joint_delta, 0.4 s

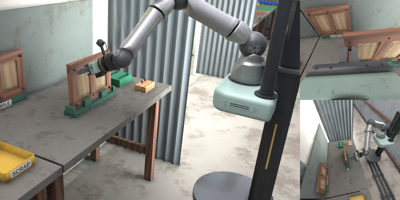R joints -17 59 37 90 -126 61 -53, 672 382 215, 91 0 -42, 0 -100 0, 10. Torso joints 478. Base. Camera -181 1504 690, 39 -83 -39, -89 -44 6

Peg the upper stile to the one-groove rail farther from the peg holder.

R498507494484497494494490 B500500500
